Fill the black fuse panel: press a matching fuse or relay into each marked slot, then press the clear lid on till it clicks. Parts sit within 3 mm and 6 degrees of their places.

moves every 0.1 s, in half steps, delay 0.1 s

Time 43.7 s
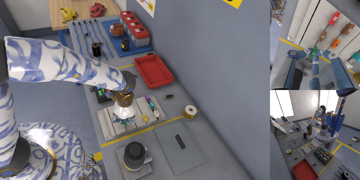C551 R496652334500600500593500537002t500487644i505505644m496505645e438544299

R475452567500500500500
R465474590i460474445
R460490601502500500500
R459496603
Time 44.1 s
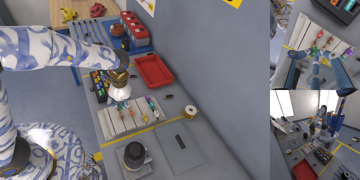C551 R489645352501600500593500537002t500487644i505505644m496505645e436544303

R458500601
R459502603
R460500601502500498500
R460500601
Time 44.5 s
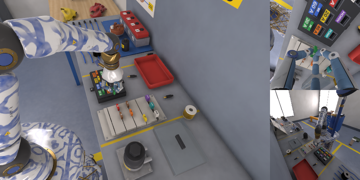C551 R480645374501600500593499537002t500487644i505505644m496505645e439548312

R458500601
R460500601
R459500603
R460502599
